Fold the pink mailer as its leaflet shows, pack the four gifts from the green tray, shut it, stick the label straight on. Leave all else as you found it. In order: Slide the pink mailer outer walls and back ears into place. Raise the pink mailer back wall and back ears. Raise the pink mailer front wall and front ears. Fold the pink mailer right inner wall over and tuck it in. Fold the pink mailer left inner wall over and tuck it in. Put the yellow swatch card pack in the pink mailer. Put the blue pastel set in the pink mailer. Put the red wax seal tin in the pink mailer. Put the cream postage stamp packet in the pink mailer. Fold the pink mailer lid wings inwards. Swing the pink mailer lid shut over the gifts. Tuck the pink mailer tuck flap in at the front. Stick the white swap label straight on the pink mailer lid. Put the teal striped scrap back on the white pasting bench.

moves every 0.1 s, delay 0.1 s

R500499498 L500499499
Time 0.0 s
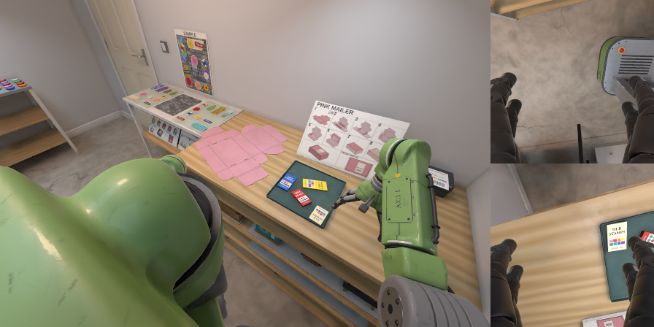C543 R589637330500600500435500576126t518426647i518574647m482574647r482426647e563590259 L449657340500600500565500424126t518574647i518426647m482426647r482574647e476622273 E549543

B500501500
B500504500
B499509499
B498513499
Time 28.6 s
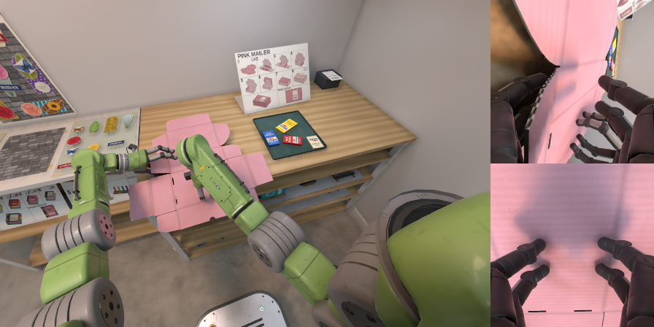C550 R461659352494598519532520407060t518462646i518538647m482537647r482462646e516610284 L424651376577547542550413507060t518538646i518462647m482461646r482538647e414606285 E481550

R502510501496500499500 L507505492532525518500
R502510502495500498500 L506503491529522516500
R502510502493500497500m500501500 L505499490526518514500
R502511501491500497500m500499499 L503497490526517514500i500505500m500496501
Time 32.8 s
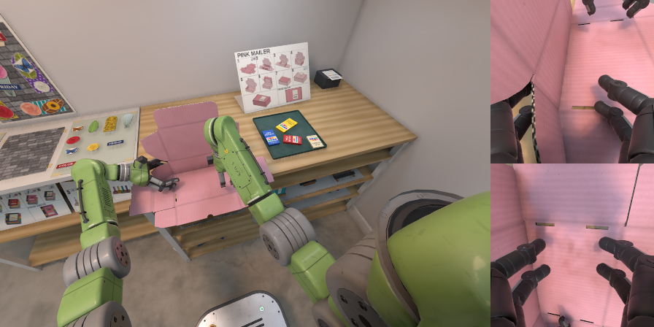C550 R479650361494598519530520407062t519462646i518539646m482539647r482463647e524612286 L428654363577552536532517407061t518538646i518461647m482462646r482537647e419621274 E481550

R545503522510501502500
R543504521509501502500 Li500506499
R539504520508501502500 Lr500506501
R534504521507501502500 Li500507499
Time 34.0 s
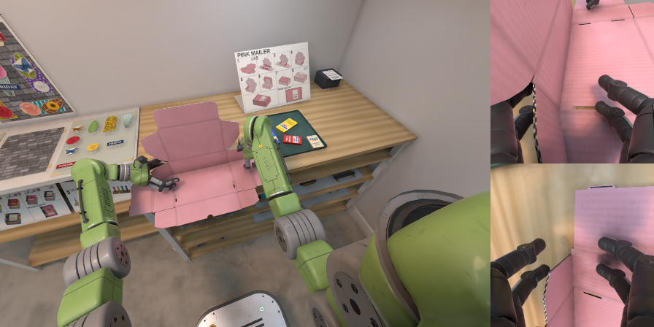C550 R501654385488591540525542413061t519462646i518538646m482539647r482462647e531618289 L428654363577552536532517407060t518538646i518462647m482462646r482538646e419621274 E481550

R493499460
R481499465
R470500475 Li500505499
R463500485r500502500
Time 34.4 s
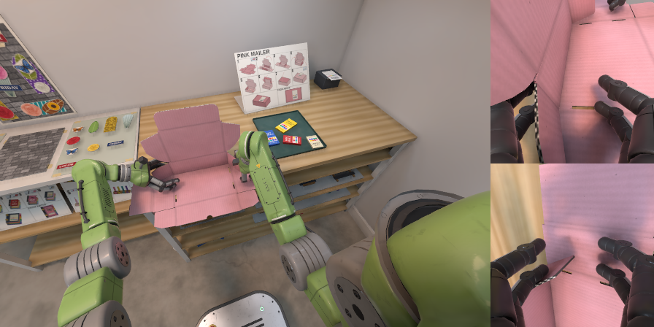C550 R497654369488590541525543413061t519462646i518538646m482539647r482461647e533621276 L428655363577552536532517407059t518538646i518463647m482462646r482537647e419621275 E481550

R463501497
R466501506
R473501512 Li500505499
R483500513
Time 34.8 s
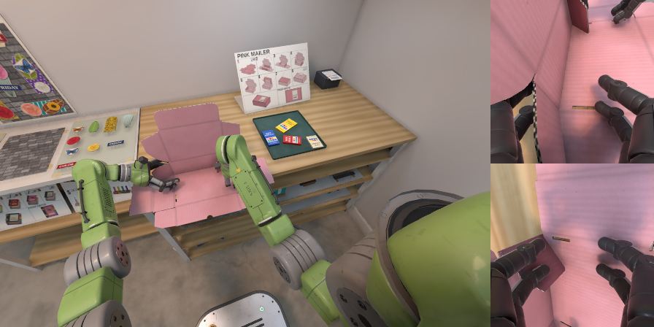C550 R482654366489591541525542413061t519462646i518538646m482539647r482463647e528620279 L428655364577552536532517407060t518538646i518462647m482462646r482538646e419621275 E481550

R498500502
R511500491
R523499487
R529499490
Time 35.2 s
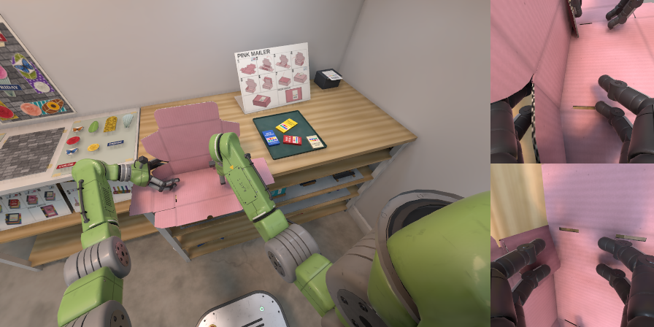C550 R480654367488591541526542413061t519462646i518538646m482539647r482463647e527620280 L429655363577552536532517407061t518538646i518461647m482462646r482538646e419621274 E481550

R531500497r500499499
R528500500r500499500
R517498487501500500500 Lr500508501
R505495469503500501500
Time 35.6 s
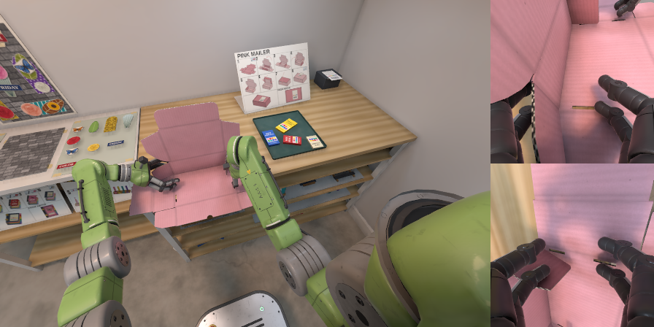C550 R492654365488591541525543413061t519462646i518538646m482539647r482463646e532621274 L428655363577552536532517407061t518538646i518461646m482462646r482538646e419621275 E481550

R493493457504500501500 Li500507500r500507502
R484493453505500501500
R477496452505500501500
R473500453505500501500e518501477
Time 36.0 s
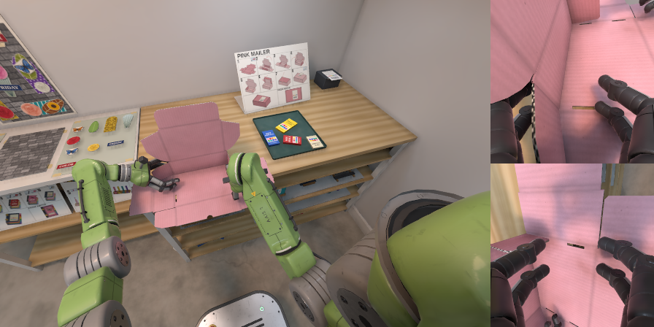C550 R491651351486588545525547416061t519462646i518538646m482539647r482462647e539624260 L428655363577552536532517407061t518538646i518461647m482462646r482538646e419621275 E481550

R471506455505500502500 Li500507499
R472513460505500502500
R478523472504500502500
R484529485503500501500
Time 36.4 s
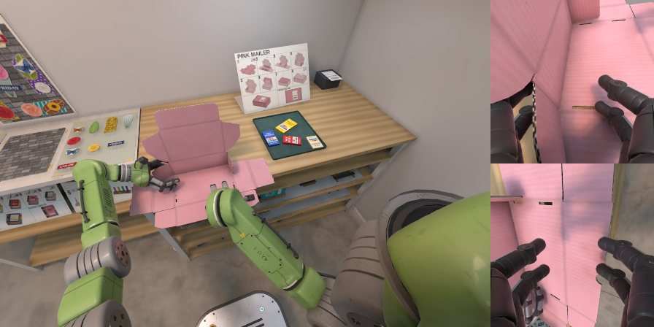C550 R479652332485583553523555420061t519462646i518538646m482539647r482462647e546626253 L428655364577552536532517407060t518538646i518462647m482462646r482538647e419621275 E481550

R491520494 Lr500508501
R497508498500499501500
hold
hold
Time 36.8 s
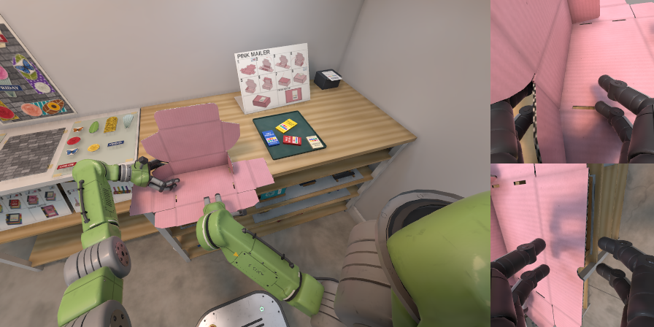C550 R473661326484581556523559422061t519462646i518538646m482539647r482462647e548629253 L428655364577552536532517407060t518538646i518462647m482462646r482538647e419621275 E481550

R500500500500500500500 Lr500508502
hold
Li500506499
Re497512502 Le502505496
Re495520503 Le502504496
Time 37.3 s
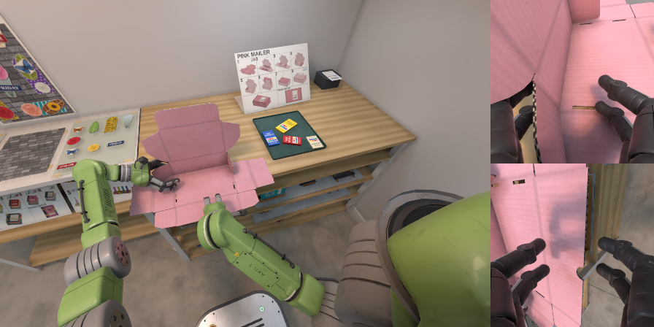C550 R473661326483581556523559422061t519462646i518538646m482539647r482462647e548629253 L428655364577552536532517407060t518538646i518462647m482462646r482538646e419621275 E481550

hold
hold
hold
hold
hold
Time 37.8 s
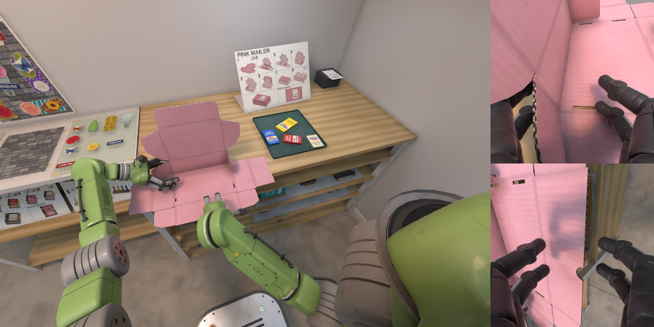C550 R473660326483581556523559422061t519462646i518538646m482539647r482462647e547632253 L428654364577552536532517407060t518538646i518462647m482462646r482538647e419619275 E481550

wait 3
R489500511500501500500
R479497520500502500500
R480487517496501499500
R488477510492500498500
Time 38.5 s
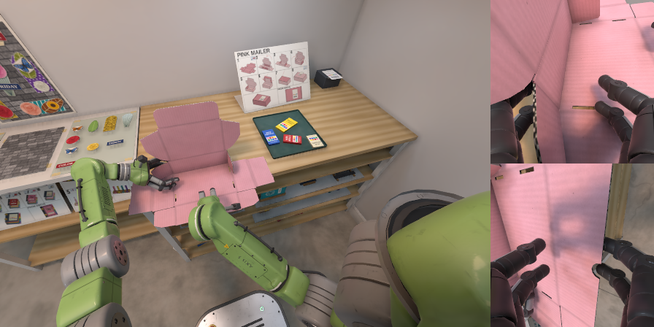C550 R468659331485581556522558422061t519462646i518538646m482539647r482462647e541632257 L428654364577552536532517407060t518538646i518462647m482462646r482538647e419619275 E481550

R493472511490500497500
R495472516489500497500m500498500 Li500505499
R494476523489500497500i500497500m500495500 L502511497500500501500
R492481527489501497500i500495500m500494500
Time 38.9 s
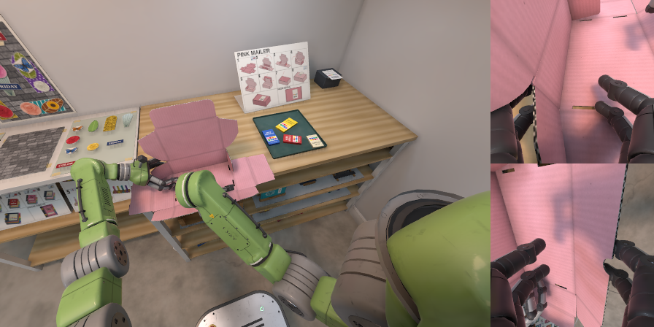C550 R465648336488590543524545414064t519462646i518542647m482543647r482462647e529626266 L428653364577552537533517407060t518538646i518462646m482462646r482538647e419619275 E481550

R491487531488501497500m500493500
R491494532488500497500i500492500m500492500
R491501531489500498500i500492500m500491500 Lr500509501
R492505528491500498500i500492500m500491499
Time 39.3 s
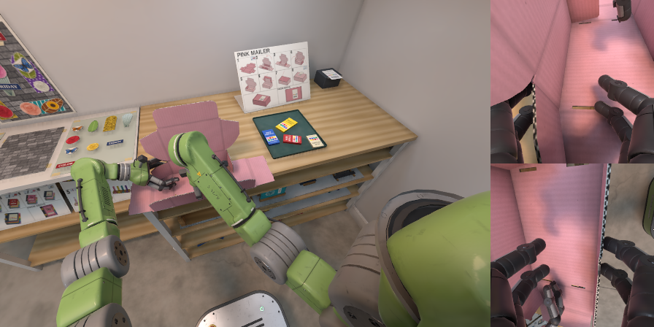C550 R462645348493596526526527407064t519462646i518541647m482541647r482462647e517615280 L428654364577553536532517407060t518538646i518462646m482462646r482537647e419619275 E481550

R494508522493500498500i500492499m500491499 Lr500509501
R499507515495500499500 Li500506500
R519501501500501501500i500493499 Lr500509501
R541495488506500502500
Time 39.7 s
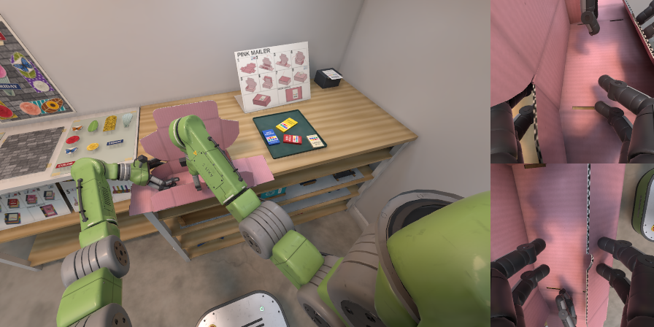C550 R461647355496599516526517405059t519462646i518537646m482538646r482462647e511610290 L429654363577552536533517407060t518538646i518462646m482462646r482538647e419619274 E481550

R555498482507500502500 Lr500509501
R560505485505500501500i500499500
R563510493503500500500m500499500
R564512500i500503501
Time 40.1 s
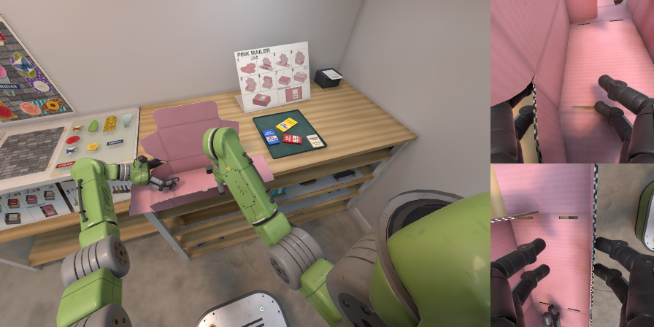C550 R483647349492597525526526407056t519462646i518533646m482533646r482462647e526617277 L428654363577552536533517407060t518538646i518462647m482462646r482537646e419619274 E481550

R560508507i500504501m500502500
R551503514i500504500m500504500
R528497522498501498500
R505493527497501498500m500503500
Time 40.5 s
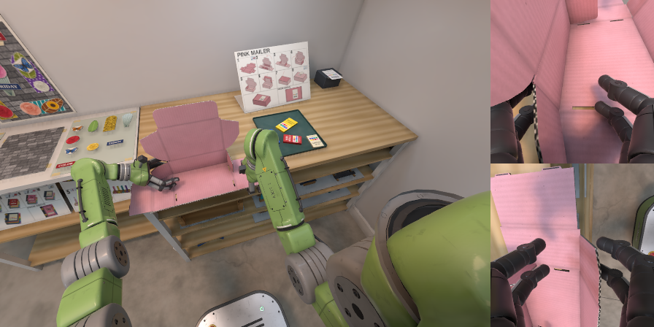C550 R507649353492597525526526407059t519462646i518537647m482536646r482462647e536620271 L428654364577552536533517407060t518538646i518462647m482462646r482538646e419619274 E481550

R488490528497500498500i500501500
R480490524496500498500 Lr500510502
R473490515496500499500
R469491506497500499500m500498501
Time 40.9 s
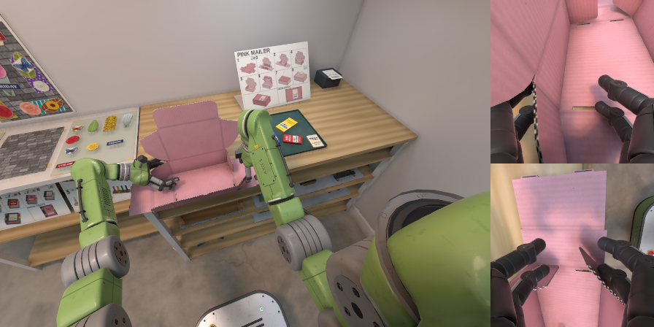C550 R501645364495598519526519405060t519462646i518538646m482540646r482462647e531614284 L428654363577552537533517407060t518538646i518462647m482462646r482538646e419619274 E481550

R469494494497500499500m500497501
R471496485496500499500
R475501478496500500500
R480506476497500500500
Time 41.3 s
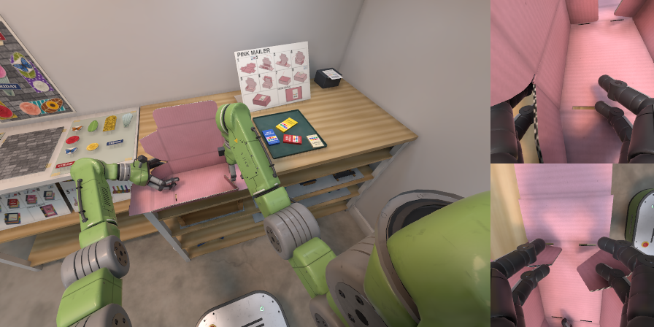C550 R488643361497599513527514405060t519462646i518538646m482537647r482462647e525609289 L428654363577552536533517407060t518538646i518462647m482462646r482538647e419619274 E481550

R486510478497501499500m500500499
R491512481497501499500 Lr500510501
R494512484497500500500
R497510489m500502500
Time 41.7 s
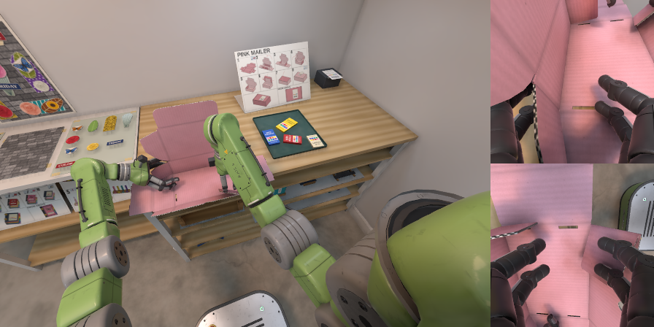C550 R483648352498600509526510404060t519462646i518538646m482536646r482462647e523611285 L428654363577552536533517407060t518538646i518462647m482462646r482538647e419619274 E481550

R501499501500500500500
R507489513502500500500m500503500
R514484521503500501500
R520485522504500501500
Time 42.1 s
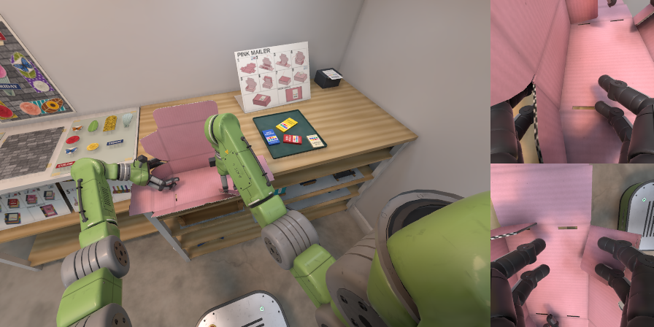C550 R484646353498599510526511404060t519462646i518538646m482537646r482462647e524611285 L429654363577552536533517407060t518538646i518462647m482462646r482538647e419619274 E481550

R527490517504500501500 Li500505500
R531495508506501502500 Lr500510501
R532503494511506505500m500500501
R531509481516510507500
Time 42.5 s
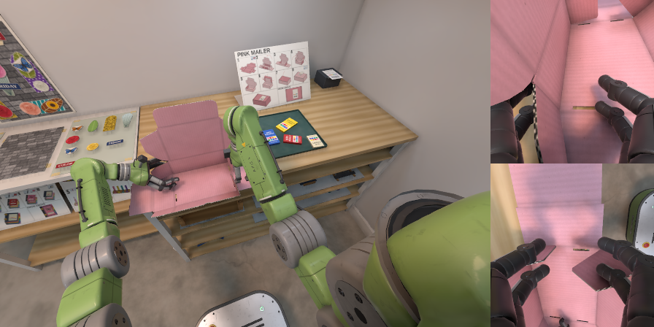C550 R496642359495598519524519405060t519462646i518538646m482539646r482462647e528611285 L428654363577552536533517407060t518538646i518462647m482462646r482538647e419619274 E481550

R526513471518513509500m500499500
R517517463518516511500
R506519460516517512500 Li500506499
R489512468511514511500
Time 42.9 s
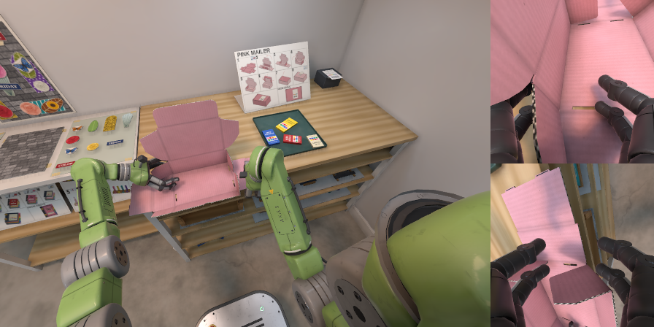C550 R505648347487588545500546411060t519462646i518538646m482538647r482462647e540627261 L428654363577552536533517407061t518538646i518461647m482462646r482538647e419619274 E481550

R476502483505510508500
R477492502500505503500 Lr500511501
R485485516497501500500
R492485521495500499500
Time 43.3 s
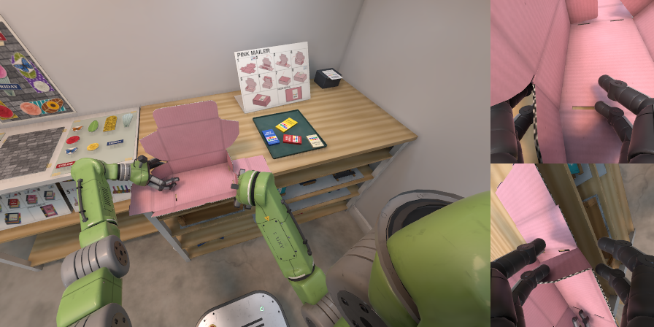C550 R497647343486584553485551415060t519462646i518538646m482538646r482462647e545632252 L428654364577552536533517407060t518538646i518462647m482462646r482538646e419619275 E481550

R495490518495500499500
R502499505496500499500
R512507494497499498500
R526512499494496492500
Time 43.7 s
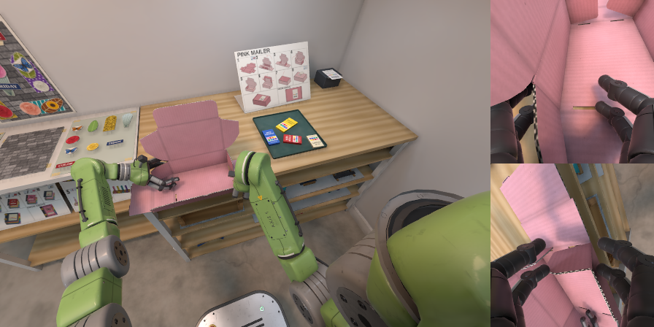C550 R497645347487587547486545412060t519462646i518538646m482539646r482462647e539629261 L428654363577552536533517407060t518538646i518462646m482462646r482538646e419619274 E481550

R538515512489492485500
R545520524483490485500
R549524531481491490500
R554523530493494502500 Lr500511501
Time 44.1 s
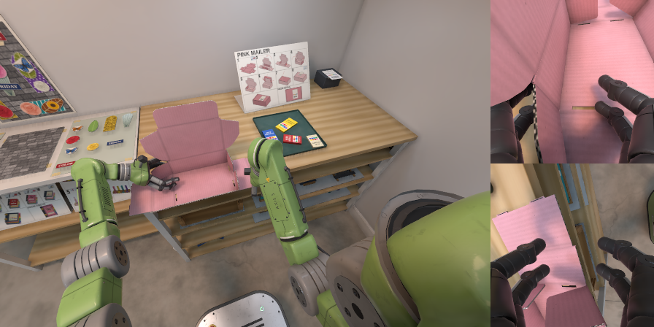C550 R511651352498595532501532405060t519462646i518538646m482538646r482462647e538624267 L428654364577552536533517407060t518538646i518462646m482462646r482538646e419619275 E481550

R555520525507497512500
R536512513510499510500
R513503504
hold
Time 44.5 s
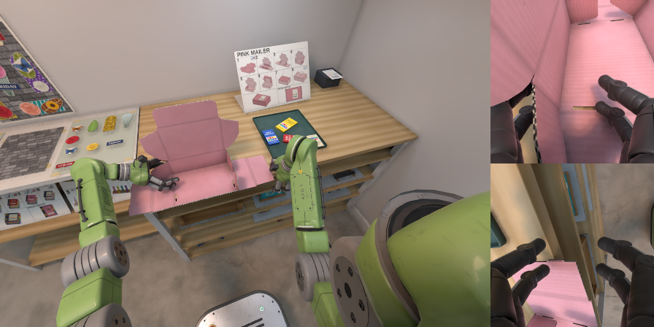C550 R531660362487594531505532405060t519462646i518538646m482538646r482462647e541627270 L428654363577553536533517407060t518538646i518462646m482462646r482538646e418619274 E481550

hold
hold
Lr500510502
R500501500
R499501501
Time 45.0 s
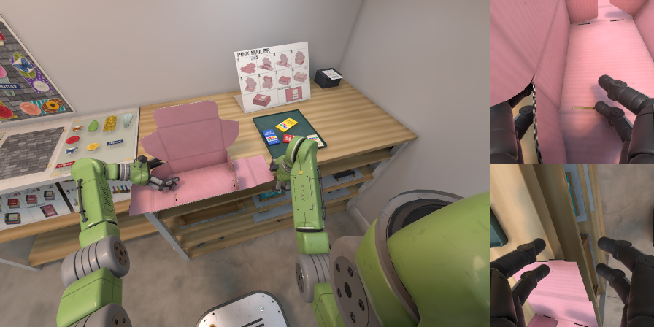C550 R531660362488594532505533406060t519462646i518538646m482538646r482462647e541628270 L428654363577552536533517407060t518538646i518462646m482462646r482538646e419619274 E481550

Li500506500
hold
hold
R503503509502506502500
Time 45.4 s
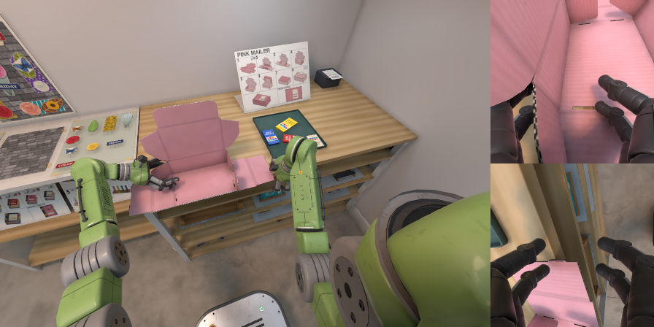C550 R531660362488594532505533406060t519462646i518538646m482538646r482462647e541628270 L428654363577552536532517407060t518538646i518462647m482462646r482538647e419619274 E481550

R505505517505512503500
R502503519506514505500
R497497517507513507500 Lr500511501
R496483510506508505500
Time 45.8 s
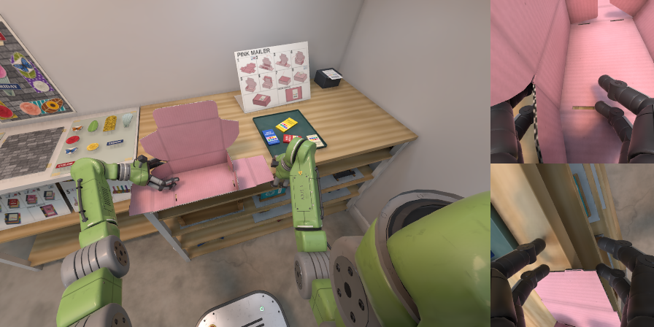C550 R532661369488591540487539409060t519462646i518538646m482538646r482462647e541630271 L428654363577552536533517407060t518538646i518462647m482462646r482538647e419619274 E481550

R496471502
R492465498500500500500
R486466496497500500500e496481511 Li500506499e502506497
R478469495496500499500
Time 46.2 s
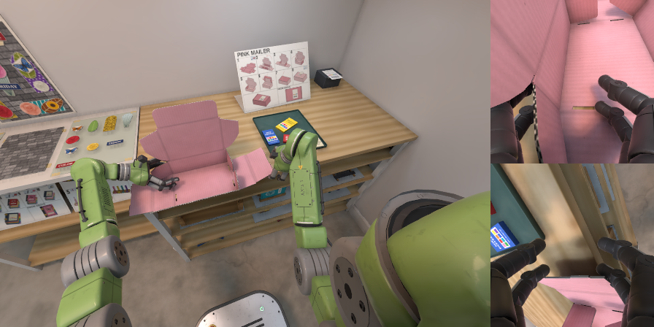C550 R529649370488589544482541411060t519462646i518538646m482539646r482462647e541628273 L428654363577552536533517407060t518538646i518462647m482462646r482538647e419619274 E481550

R471473493495499498500
R465482490495497498500
R462491488496495497500
R467500482498493496500m500498500
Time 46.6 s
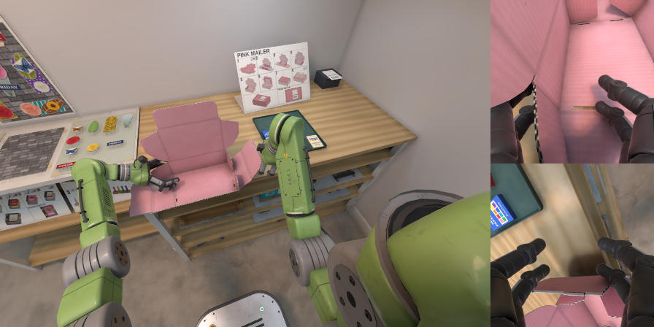C550 R517640367489592538486536408060t519462646i518538646m482538646r482462647e538621277 L428654363577552536532517407060t518538646i518462647m482462646r482538647e419620274 E481550

R474506474499492497500
R484513466500497499500
R492516462500502501500 Li500505499r500510501
R493517466500505503500m500501500
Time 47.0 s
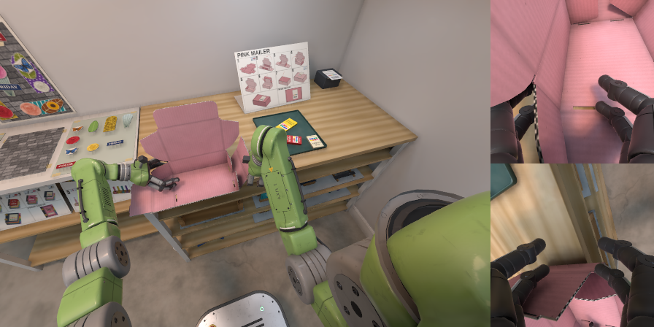C550 R508643357490593537494536407060t519462646i518538646m482537646r482462647e537623271 L428654363577552536532517407060t518538646i518462646m482462646r482539647e419620274 E481550

R488514475502507505500
R482509485503508505500
R478503493503508505500m500501500 Li500505500
R482497504506505504500
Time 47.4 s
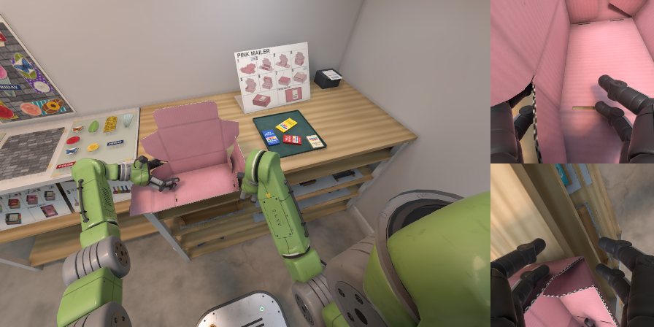C550 R501648346488590541481539410060t519462646i518538646m482537646r482462647e540628260 L428654364577552536532517407060t518538646i518462646m482462646r482538646e419620275 E481550

R488492513510501503500
R491490516512495501500 Li500506500
R492490515513491499500
R495494509510493498500
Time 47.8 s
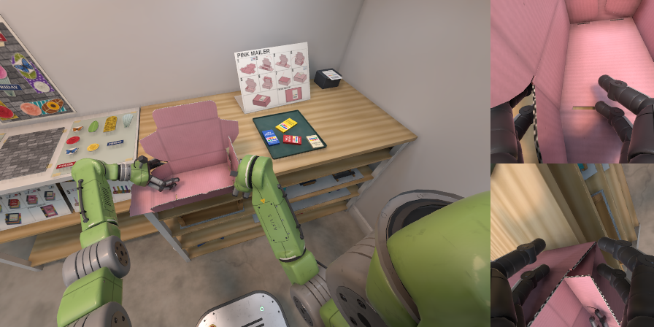C550 R496645351485583554481551416060t519462646i518538646m482540646r482462647e539631260 L428654364577552536533517407060t518538646i518462647m482462646r482538646e419620275 E481550

Rm500498500 Lr500510502
Rm500497500
Rm500496500
R498499501500498499500
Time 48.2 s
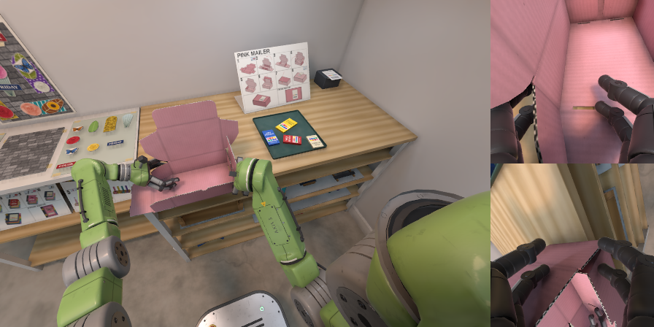C550 R495644353483580558485556419060t519462646i518538646m482540646r482462647e540632259 L428654364577552536533517407060t518538646i518462647m482462646r482538647e419620275 E481550

R493498504502489493500m500496500 Lr500510501
R488496506505478485500m500496500
R486496505506474482500m500495500
R485497502506473481500r500500499
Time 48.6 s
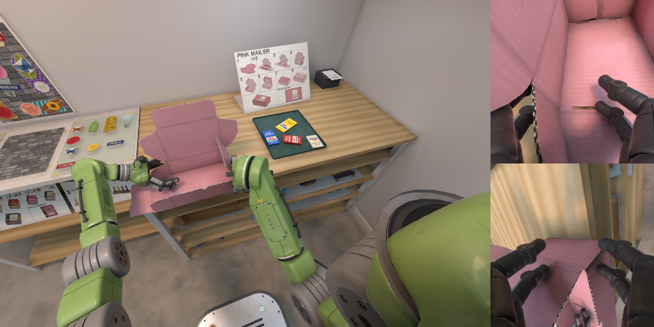C550 R493643354483580558511560421060t519462646i518538646m482538646r482461647e539631261 L428654364577553536533517407061t518538646i518461647m482462646r482538647e419620275 E481550

R485499499507472480500
R486499498507472480500m500495500r500504499
R487501497506473480500r500504500 Li500507499
R488502497504475481500m500494500r500504500
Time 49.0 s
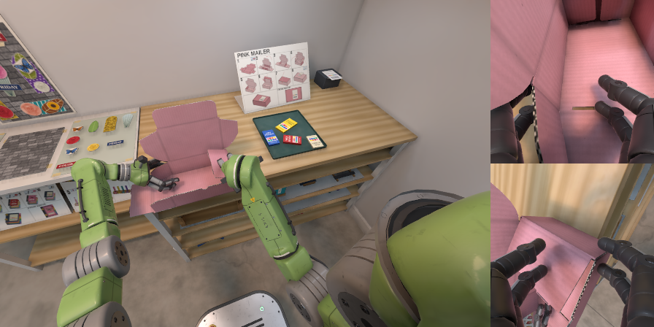C550 R487642354482579559556557440060t519462646i518538646m482540647r482460646e537629263 L428654364577553536532517407061t518538646i518461647m482462646r482538647e419620275 E481550

R491506500495482485500
R494509504484490489500r500503501
R496511506479494490500m500494500r500503501
R497511505479493490500 Lr500511501
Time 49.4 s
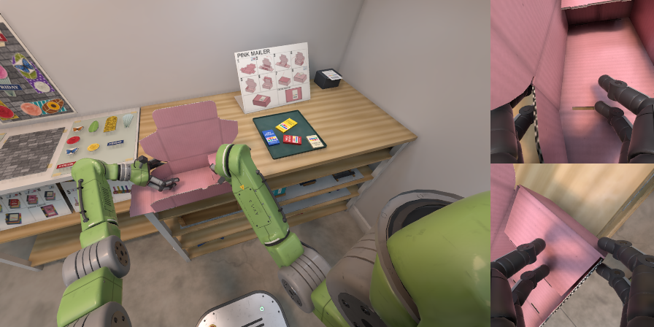C550 R484644354486586548578540451060t519462646i518538646m482538647r482462646e533625269 L428654364577553536532517407061t518538646i518462647m482462646r482538647e419620275 E481550

R499509502484486490500 Li500507499
R502507499490479490500r500501500
R507505498496478492500m500498500
R511503498500480495500t500501500m500500499r500501500e504503497
